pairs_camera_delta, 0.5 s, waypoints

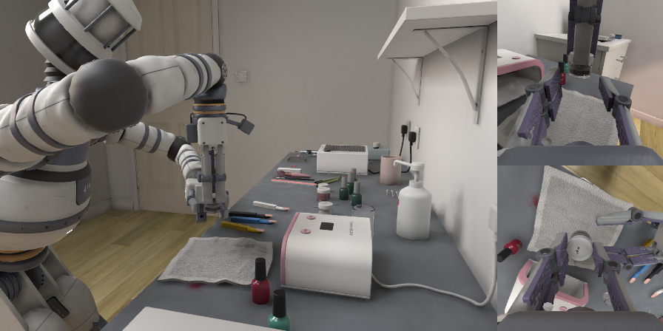R -72 50 726, 1 98 20, -22 -20 96, 32. L -82 85 773, 24 19 -95, -97 -4 -25, 50. Camera 1096, -2 -98 -21

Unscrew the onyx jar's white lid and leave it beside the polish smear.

R: position x=+1 y=+61 z=+13 rotation rx=+0.4 ry=+25.3 rz=+4.9 grip=-10 | L: position x=-16 y=-13 z=+65 rotation rx=-0.1 ry=+0.2 rz=+0.0
